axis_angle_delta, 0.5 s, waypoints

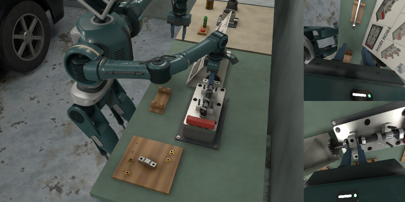R 535 36 1012, 0 0 -100, -1 -100 0, 19. L 314 254 1082, -1 0 -100, 100 0 -1, 47. Base. Camera 616 -1061 1823, -24 71 -66, 95 32 0

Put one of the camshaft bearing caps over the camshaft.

right position: 0.0 0.0 -1.2; rotation: 0.58 -0.78 0.23 0.1; gripper: 0.9
left position: 0.0 0.0 0.0
base: 0.0 0.0 0.0
